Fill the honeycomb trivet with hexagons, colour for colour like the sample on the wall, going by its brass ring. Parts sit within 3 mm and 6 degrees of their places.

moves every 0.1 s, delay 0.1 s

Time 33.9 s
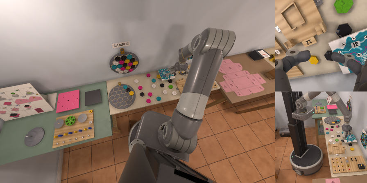C564 R613695395523597499407522530047t500464658i530621660m500534660r470624658e572561327 E519564

R551503515501506496500
R552504514501506497500
R552505514501505497500
R552507514501505496500
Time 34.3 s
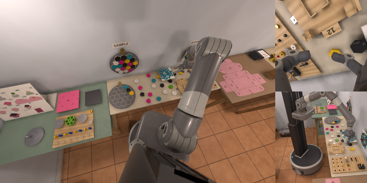C564 R636696401527596497412526539047t500464658i530621660m500534660r470624658e581573331 E519564

R549509514502506496500
R541511512502506496500
R532511509501505496500
R519510506501504497500
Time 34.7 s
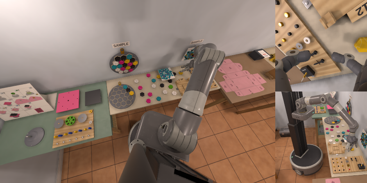C564 R654701407532595496417530547047t500464658i530621660m500534660r470624658e588588334 E519564

R509508503501502498500
R503504501
R501501500
hold
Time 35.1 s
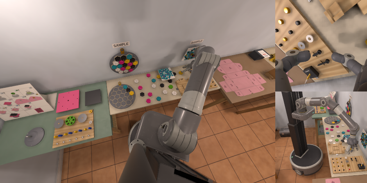C564 R657703407533594496418531548047t500464658i530621660m500534660r470624658e589592335 E519564

hold
R500504501501501500500
R500508501
R500508500
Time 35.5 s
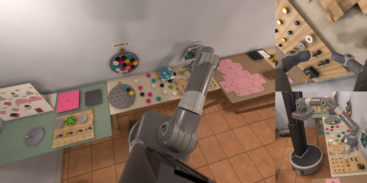C564 R657705407533594496419531549047t500464658i530621660m500534660r470624658e590593335 E519564

R500505499
R502504498i500506494
R504503497i500507494
R507502495i500506494
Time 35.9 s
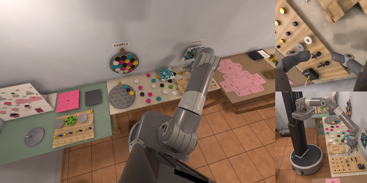C564 R658706407533595497418530550047t500464658i530624657m500534660r470624658e591594335 E519564

R510502492i500503497
R512501490
R514499490i500497503
R515500490i500496503
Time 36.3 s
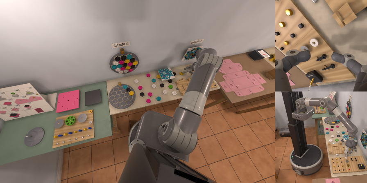C564 R663706403533594497419530549047t500464658i530628653m500534660r470624658e593593333 E519564

R514500490i500495504
R510500492
R507501495i500498501
hold
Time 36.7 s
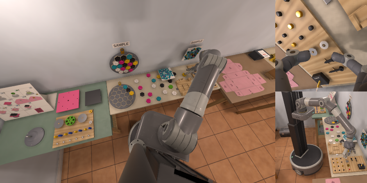C564 R668706400533594497418530549047t500464658i530625655m500534660r470624658e596592332 E519564

Ri500500501
Ri500501500
Ri500500501
Ri500496504
